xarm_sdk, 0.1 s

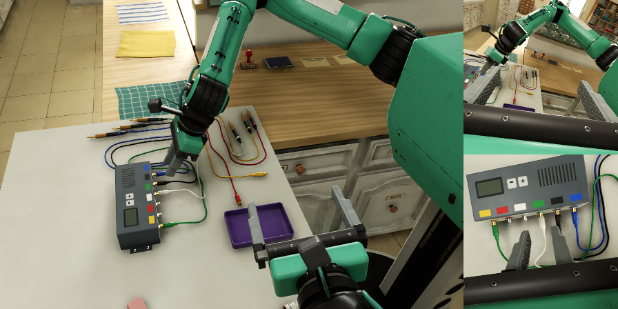R 641 -263 124, 44 -6 -90, -11 -99 1, 29. L 528 96 351, -21 -97 -7, -97 20 16, 110. Camera 741 387 769, -27 -68 -68, -94 34 3
right.set_servo_cartesian([641.1, -263.3, 124.1, 179.3, -26.1, -6.0])
right.set_gripper_position(225)
left.set_servo_cartesian([527.9, 96.3, 351.4, 113.2, -79.7, -35.2])
left.set_gripper_position(850)

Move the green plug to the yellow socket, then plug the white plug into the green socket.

right.set_servo_cartesian([626.4, -261.6, 159.2, 179.2, -25.9, -6.1])
right.set_gripper_position(462)
left.set_servo_cartesian([528.1, 96.2, 351.4, 113.4, -79.8, -35.3])
